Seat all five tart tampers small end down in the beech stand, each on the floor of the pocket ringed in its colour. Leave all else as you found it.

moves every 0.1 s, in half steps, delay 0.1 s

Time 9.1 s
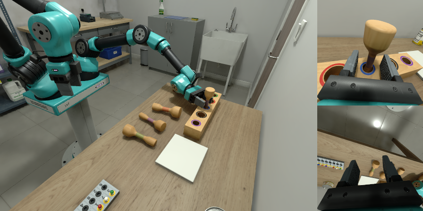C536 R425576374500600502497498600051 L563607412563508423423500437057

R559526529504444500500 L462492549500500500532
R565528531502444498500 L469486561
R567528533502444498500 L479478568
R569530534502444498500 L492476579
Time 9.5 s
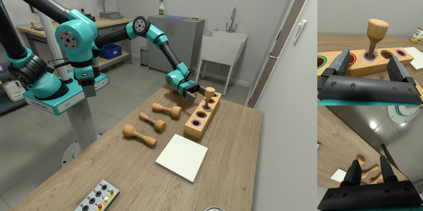C536 R439581380500600504455496589045 L556605424564508423423500436093

R571532534504444498500 L501472586
R575532536504442498500 L512472593
R577534536502442498500 L522474597
R577532538502444498500 L528476600
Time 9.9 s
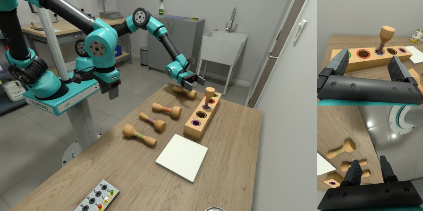C536 R454588388498600506422495562045 L557599443563508423423500436094

R577534538502444498500 L532476602
R577534538502444498500 L539478603
R577534536502444500500 L540480599
R575534536502444498500 L542482595
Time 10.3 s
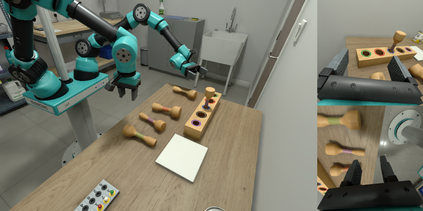C536 R471595396496600507403495524045 L564594465563508423423500437094

R573534536504444498500 L542484591
R573532534504444498500 L539486583
R571530534502442498500 L536488573
R567528531502442498500 L531490562
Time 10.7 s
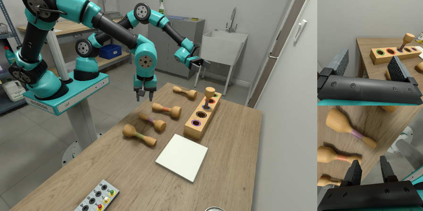C536 R487602404494600507402496481045 L572591484563508423422500437094

R565530529502444498500 L526492550
R560528527502444498500 L519494533
R554524528502444498500 L509496517
R548522524504444498500 L505500508
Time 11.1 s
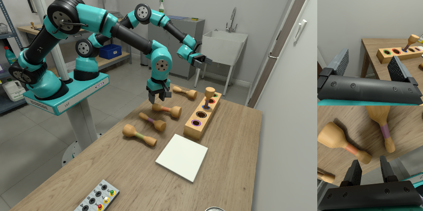C536 R501608410492600506419497442045 L577590493563508423422500437094

R542518521504444498500
R538516517502450500500
R529512514500458500500
R519508508502470498500
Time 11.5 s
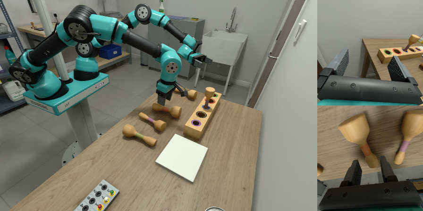C536 R510612414491599505447499415045 L577590494563508423423500437094

R510504503502482498500
R504504502500492500500
hold
hold
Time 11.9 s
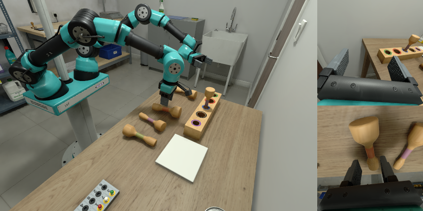C536 R512613415490599504458500409045 L577590494563508423423500437094

hold
R502522498
R504546496
R504562496
R504562498
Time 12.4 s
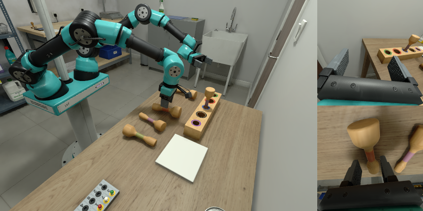C536 R512618415490599504458500409045 L577590494563508423423500437094

R502552500
R500532500
R498516500
hold
